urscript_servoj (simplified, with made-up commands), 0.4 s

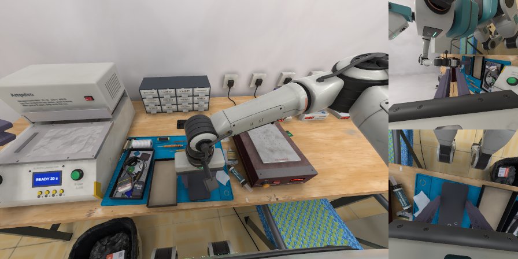R joints 98 19 -108 117 -91 73 -85, 336 -37 28, 1 -1 -100, -3 100 -1, 74. L joints 96 88 -79 94 -22 100 -151, 328 311 327, -14 -90 -42, -19 44 -88, 16. Torso joints 267. Base. Head -5 46. Camera 150 -7 487, 69 -6 -72, -9 -100 0
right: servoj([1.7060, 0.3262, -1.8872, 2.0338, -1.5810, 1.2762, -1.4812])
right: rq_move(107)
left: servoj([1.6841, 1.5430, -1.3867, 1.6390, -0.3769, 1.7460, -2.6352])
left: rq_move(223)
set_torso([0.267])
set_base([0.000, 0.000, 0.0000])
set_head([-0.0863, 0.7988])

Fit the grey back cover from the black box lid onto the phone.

right: servoj([1.7019, 0.3250, -1.8903, 2.0315, -1.5862, 1.2735, -1.4805])
right: rq_move(77)
set_base([0.000, 0.000, 0.0003])
